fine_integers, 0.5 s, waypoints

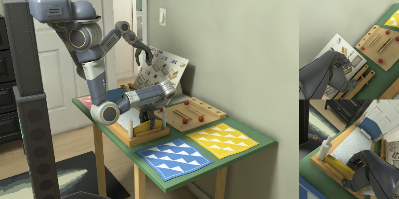R 373 -137 76, -2 -3 -100, -23 97 -3, 38, tips 15 20 124, 21 73 126, 4 73 125, -13 73 121, -28 75 110. L 529 211 272, 0 0 -100, -98 18 0, 40, tips 15 -19 124, 21 -75 125, 4 -74 125, -12 -75 122, -28 -77 109. Base. Camera -229 -1321 783, 42 82 -40, 89 -46 0
37341,-13683,7566,3541,-30963,457,3806,1482,2019,12405,2103,7341,12555,445,7308,12542,-1298,7323,12141,-2765,7537,10973,52875,21103,27204,20163,-24068,4,4027,1499,-1925,12426,2094,-7460,12530,415,-7444,12506,-1240,-7508,12170,-2754,-7690,10937,0,0,0

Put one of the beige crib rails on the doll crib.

37318,-13665,9060,3424,-31016,340,4622,1478,1594,12405,2103,7746,12555,445,7713,12543,-1298,7736,12141,-2766,7954,10872,53511,22837,25815,20438,-23827,-12,3088,1506,-2322,12428,2093,-7146,12532,417,-7131,12507,-1240,-7008,12170,-2757,-7386,10938,-1,5,3
